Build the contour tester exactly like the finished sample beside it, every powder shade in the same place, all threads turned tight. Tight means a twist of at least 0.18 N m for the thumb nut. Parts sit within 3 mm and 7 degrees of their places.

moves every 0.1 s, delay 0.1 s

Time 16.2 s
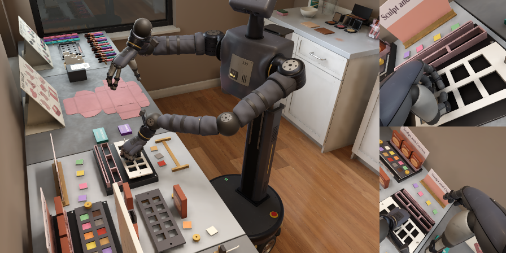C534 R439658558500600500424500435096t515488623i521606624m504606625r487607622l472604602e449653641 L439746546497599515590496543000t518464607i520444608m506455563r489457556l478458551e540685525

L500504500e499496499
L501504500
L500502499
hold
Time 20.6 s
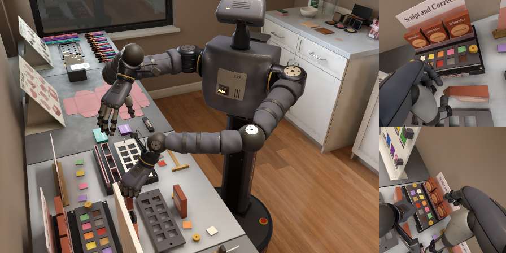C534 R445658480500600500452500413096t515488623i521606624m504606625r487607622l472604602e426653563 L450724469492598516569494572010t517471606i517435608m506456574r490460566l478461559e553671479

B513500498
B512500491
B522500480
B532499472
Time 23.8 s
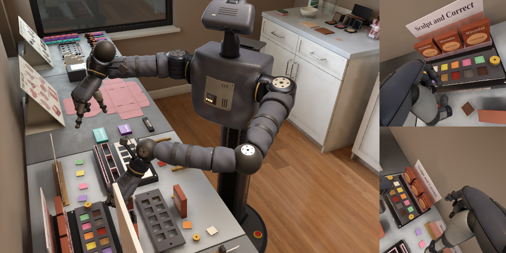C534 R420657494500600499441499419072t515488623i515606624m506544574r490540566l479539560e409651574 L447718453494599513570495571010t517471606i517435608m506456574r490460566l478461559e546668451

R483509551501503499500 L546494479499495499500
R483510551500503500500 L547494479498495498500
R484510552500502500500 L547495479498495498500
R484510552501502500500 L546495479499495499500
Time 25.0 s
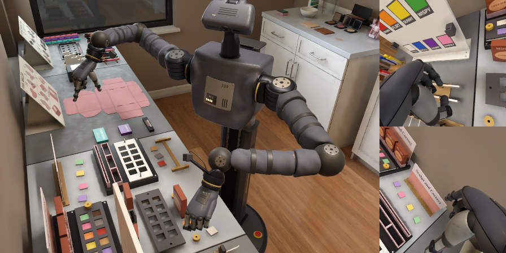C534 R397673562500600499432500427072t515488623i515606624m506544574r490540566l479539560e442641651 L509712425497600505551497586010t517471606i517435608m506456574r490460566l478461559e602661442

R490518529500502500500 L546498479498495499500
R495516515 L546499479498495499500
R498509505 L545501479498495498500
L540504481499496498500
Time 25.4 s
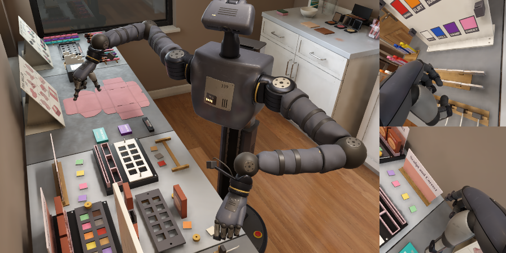C534 R394679573500600499430499428072t515488623i515606624m506544574r490540566l479539560e453639658 L527711417499600501545499589010t517471606i517435608m506456574r490460566l478461559e620659448

R500500500 L527509488499497499500
L514511494
L504507498
hold
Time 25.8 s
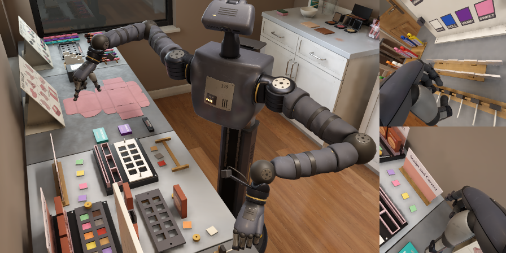C534 R394680573500600499430499428072t515488623i515606624m506544574r490540566l479539560e453639658 L540714411500600500541500591010t517471606i517435608m506456574r490460566l478461559e629659453

hold
L500500500
hold
R501500498499500499500
R502500494498501498500
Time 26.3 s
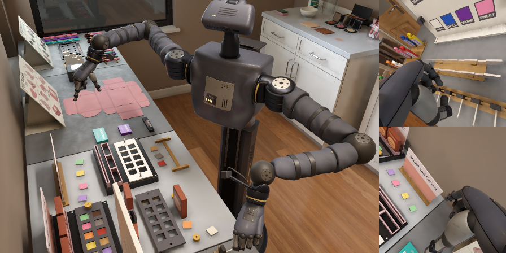C534 R393680573500600499430500428072t515488623i515606624m506544574r490540566l479539560e453639658 L540715411500600500541500591010t517471606i517435608m506456574r490460566l478461559e629659453

R503501490496502497500
R506501485493502495500
R508500480491503493500
R509499476490504492500
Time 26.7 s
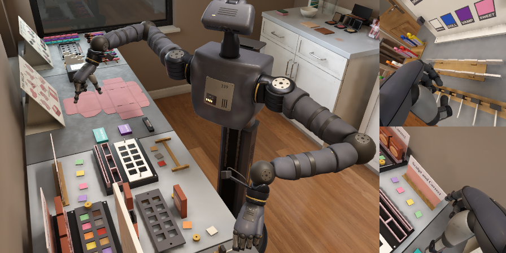C534 R396680567506599491428498430072t515488623i515606624m506544574r490540566l479539560e452640657 L540715410500600500541500591010t517471606i517435608m506456574r490460566l478461559e629659453

R511499472488505490500
R514498469486505487500
R516497466484506484500
R518495463484507481500
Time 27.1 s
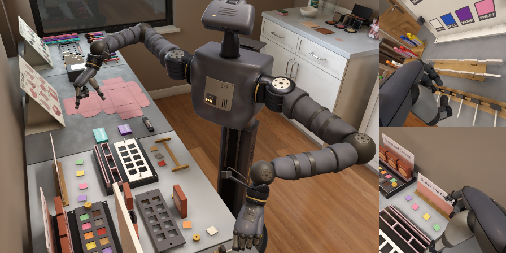C534 R401680555519595474424498435072t515488623i515606624m506544574r490540566l479539560e447641655 L540715410500600500541500591010t517471606i517435608m506456574r490460566l478461559e629659453

R520493462483508479500
R521491461483509476500
R522488460483509473500
R523486460483509470500
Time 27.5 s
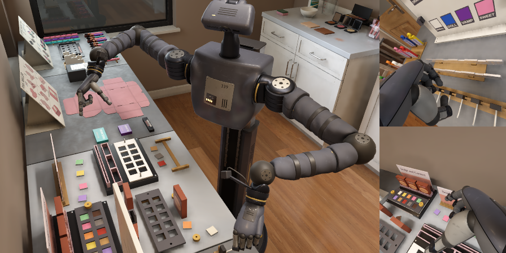C534 R412675535545570445417511446072t515488623i515606624m506544574r490540566l479539560e441643651 L540715411500600500541500591010t517471606i517435608m506456574r490460566l478461559e629659453

R523485462484509466500
R523483463485510463500
R521482464486510460500
R519482466487510457500
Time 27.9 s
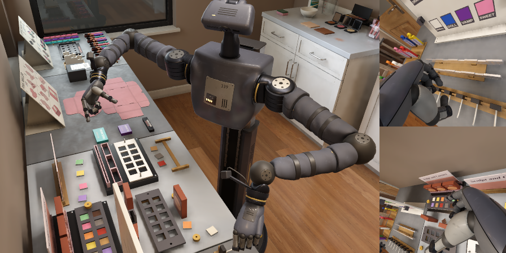C534 R422666517562525425424542451072t515488623i515606624m506544574r490540566l479539560e433645644 L540715411500600500541500591010t517471606i517435608m506456574r490460566l478461559e629659453

R517483468489509454500
R515485470492509452500
R513488472494508450500
R511491473495508448500
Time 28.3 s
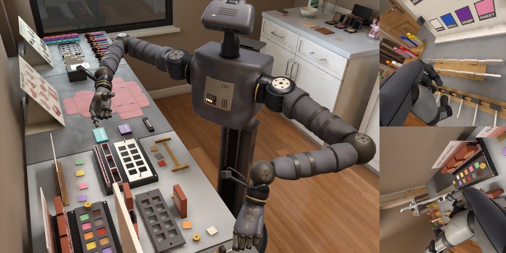C534 R429657503548471417461578451072t515488623i515606624m506544574r490540566l479539560e425648635 L540715410500600500541500591010t517471606i517435608m506456574r490460566l478461559e629659453

R509496474497507447500
R509501476499506446500
R508506478502506446500e486509474
R509511479503506445500e486506474
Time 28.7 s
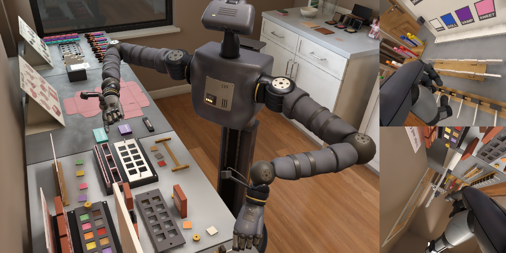C534 R431655491502446416526582449072t515488623i515606624m506544574r490540566l479539560e418653625 L540715410500600500541500591010t517471606i517435608m506456574r490460566l478461559e629659453

R511515480504506445500e488507472
R512519481505506445500e489507472
R508515477504508444500
R506508472502512443500
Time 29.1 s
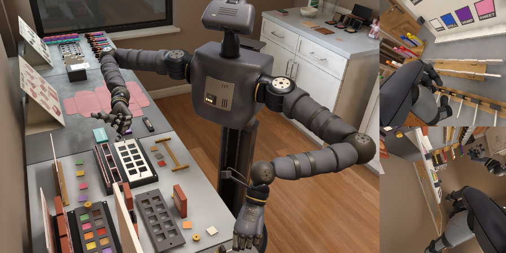C534 R434663482456471415575540447072t515488623i515606624m506544574r490540566l479539560e413656612 L540714410500600500541500591010t517471606i517435608m506456574r490460566l478461559e629659453

R508509471503515443500e490509452
R513514475504515445500e493505453
R519518480505515448500e496504455
R524521485507515451500e500506455
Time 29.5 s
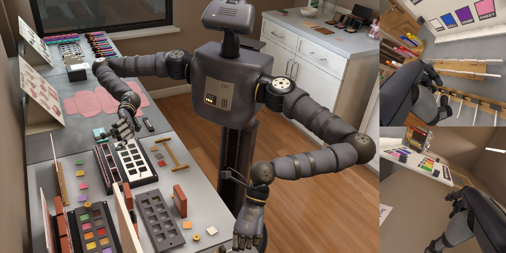C534 R437670471435525428568477431072t515488623i515606624m506544574r490540566l479539560e409660592 L540715410500600500541500591010t517471606i517435608m506456574r490460566l478461559e629659453

R528523489508515455500e502505457
R530524494509516459500e504502459
R532522498510516463500e507501460
R533520502511516467500e508501463
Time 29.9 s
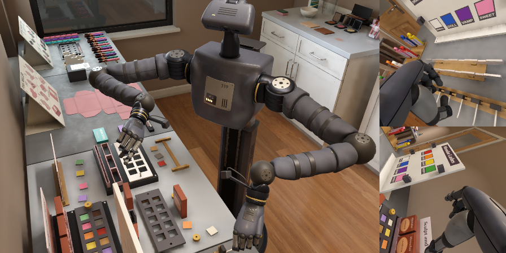C534 R451683467454572448524454414072t515488623i515606624m506544574r490540566l479539560e410662573 L540715410500600500541500591010t517471606i517435608m506456574r490460566l478461559e629659453

R533518505512517471500e510501463
R531517508512517476500e511500465
R529514510511516480500e511499469
R527512512510515483500e512499472
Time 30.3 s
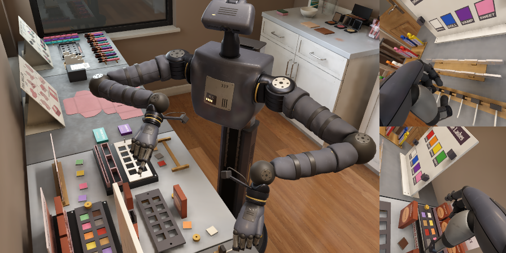C534 R466692471479594472484468406072t515488623i515606624m506544574r490540566l479539560e414662557 L540715410500600500541500591010t517471606i517435608m506456574r490460566l478461559e629658453

R524509513510515487500e511499474
R521508513509514490500e513498475
R518506512508512492500e512498479
R516505512507510493500e509499484
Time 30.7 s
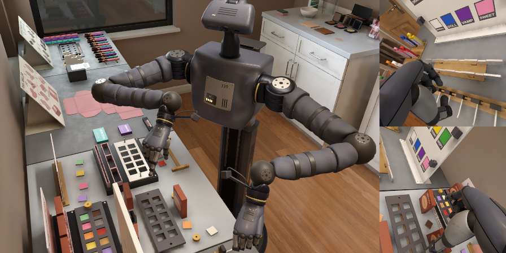C534 R477696477493599488459486410072t515488623i515606624m506544574r490540566l479539560e419662545 L540714410500600500541500591010t517471606i517435608m506456574r490460566l478461559e629658453

R513503511506509495500e508499486 L500500500
R510502510505508497500e507499488
R508501508504506498500e507500490
R506501506503504499500e506499492
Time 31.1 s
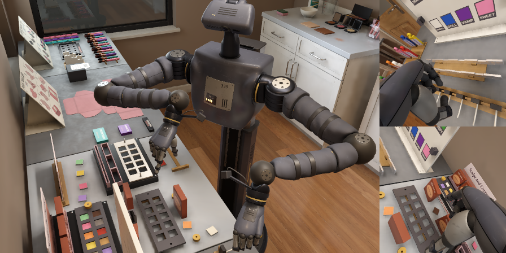C534 R482697482499600497447497415072t515488623i515606624m506544574r490540566l479539560e423661539 L540714410500600500541500591010t517471606i517435608m506456574r490460566l478461559e629659453

R504501504503503499500
hold
hold
hold
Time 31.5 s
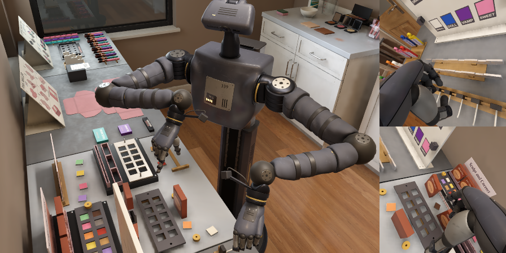C534 R484698484500600500444500417072t515488623i515606624m506544574r490540566l479539560e425661537 L540715410500600500541500591010t517471606i517435608m506456574r490460566l478461559e629659453

Rt500506502i500494502
Rt500512502i500489502
Rt500511501i500488501
Rt500510499i500489496
Rt500508495i500490491
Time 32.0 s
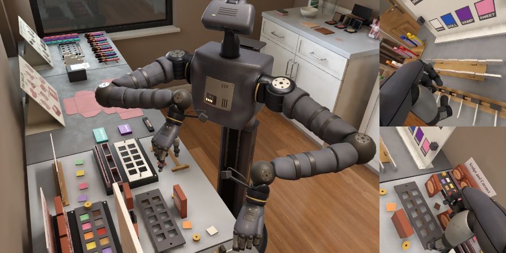C534 R484698484500600500444500417054t515500625i515592626m506544574r490540566l479539560e425661537 L540715410500600500541500591010t517471606i517435608m506456574r490460566l478461559e629659453

Rt500510489i501488483
Rt501511483i501489486
Rt500510487i500495493
Rt500505493i500497498
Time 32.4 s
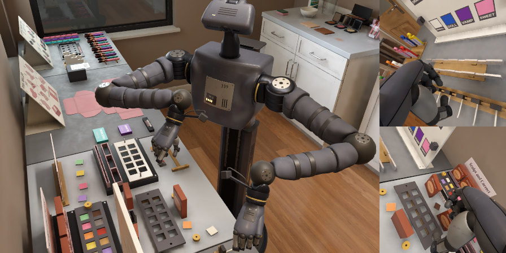C534 R484698484500600500444500417032t517514611i516576608m506544574r490540566l479539560e425661537 L540715410500600500541500591010t517471606i517435608m506456574r490460566l478461559e629659453

Rt500503498
hold
Rt500505499i500496499m500500499r500500499l500500499
R503500498500498500500t500501500i500499500m500499500r500499500
R509500493500494500500t500504499i500496499m500500499r500500499e502489495
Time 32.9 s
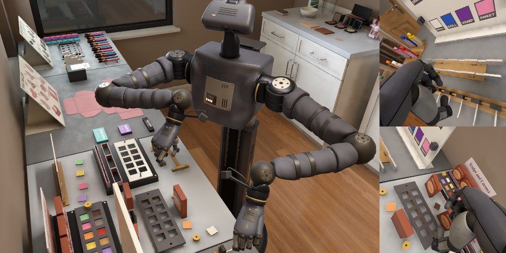C534 R484698484500600500444500417025t516519607i516574607m506544574r490540566l478539560e425661537 L540715410500600500541500591010t517471606i517435608m506456574r490460566l478461559e629659453

R516506488500489500500t500499500i500501500m500500501r500500501l501500500e503487493
R522519482500483500500t500499500e506500492
R526530479499478500500
R526535479499477500500e511524493
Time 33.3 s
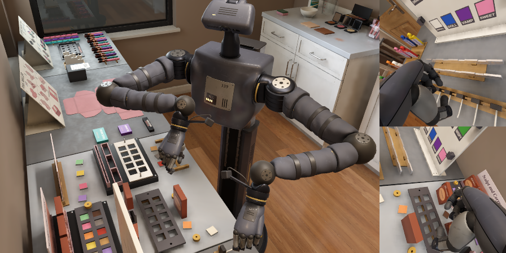C534 R492703477500600501463500407024t516520606i517573607m506544575r490540566l479539559e427659534 L540715410500600500541500591010t517471606i517435608m506456574r490460566l478461559e629658453

R526536479500477500500
R526537479500477500500
R526537479499477499500
R526537480499477499500
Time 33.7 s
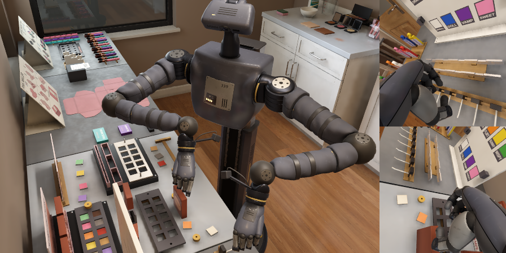C534 R503719467499600501497501400024t516520606i517573607m506544575r490540566l479539559e432668530 L540715410500600500541500591010t517471606i517435608m506456574r490460566l478461559e629658453

R525537480499478500500
R525538480499478500500e517513489
R525538481500477499500e519510487
R524538481500477499500e521510487
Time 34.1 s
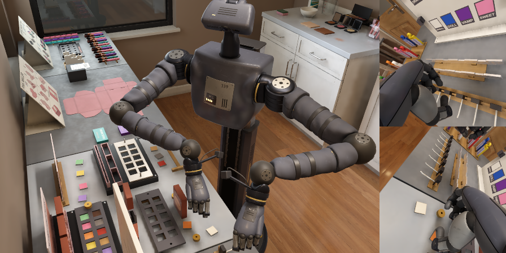C534 R515736459499600500531501405024t516520606i517573607m506544575r490540566l479539559e439675526 L540715410500600500541500591010t517471606i517435608m506456574r490460566l478461559e629659453

R520536484499480499500e521509488
R513529489499486500500e517509492
R507520495499492500500e511508496
R503509498
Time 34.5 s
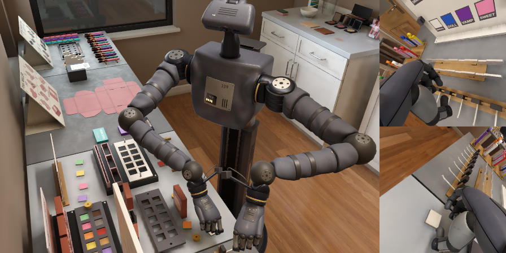C534 R522750452499600500554501416024t516520606i517574607m506544575r490540566l479539559e447678520 L540715410500600500541500591010t517471606i517435608m506456574r490460566l478461559e629659453

R500502500
hold
hold
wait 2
R500500501
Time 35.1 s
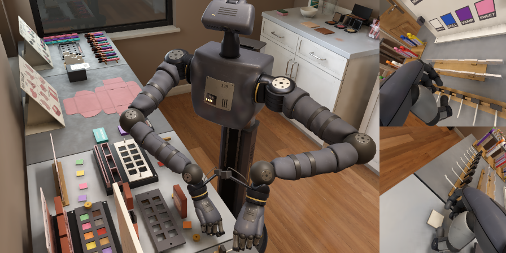C534 R522751452500600499555500417024t516520606i517573607m506544575r490540566l479539559e448679520 L540715410500600500541500591010t517471606i517435608m506456574r490460566l478461559e629658453

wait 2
R501506502501499500500
R502512503501499499500
R501513502
R500511501
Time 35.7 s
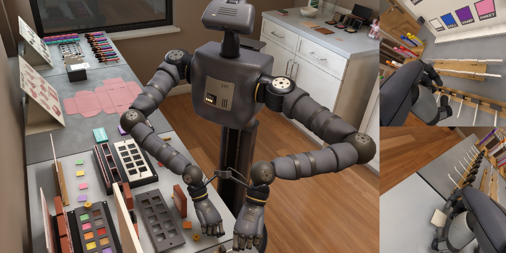C534 R523754453500600500556500417024t516520606i517574607m506544575r490540566l479539559e449681520 L540715410500600500541500591010t517471606i517435608m506456574r490460566l478461559e629658453

R500506501
R500502500
Ri500501501
R500501500
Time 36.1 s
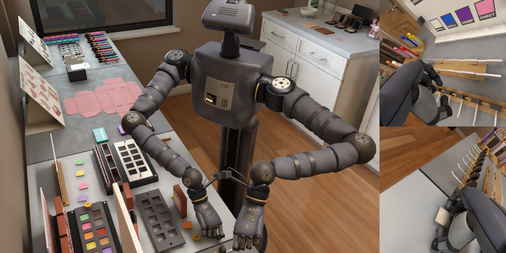C534 R523757453501600500556500417024t516520606i517573607m506544575r490540566l479539559e450683521 L540714410500600500541500591010t517471606i517435608m506456574r490460566l478461559e629658453

Rt501503500i500497501
Rt501510500i500496501
Ri500496501
Rt500502500i500496501
Rt500496500i500499500m500500499r500500499
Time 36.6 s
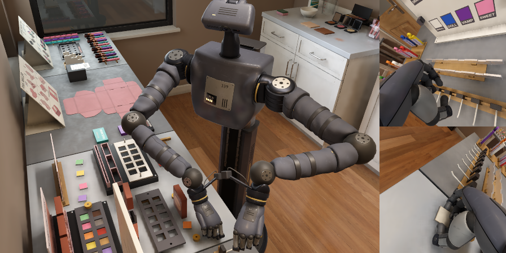C534 R523757453501600500556500417016t517527606i517571607m506544575r490540566l479539559e450683521 L540715410500600500541500591010t517471606i517435608m506456574r490460566l478461559e629658453

Rt500498499i501497499m500500497r500500498l500501498
Rt500501499r500500497l500500497
Rt500503499i500496499m500500497r500500497
Rm500500497r500500497l500500498
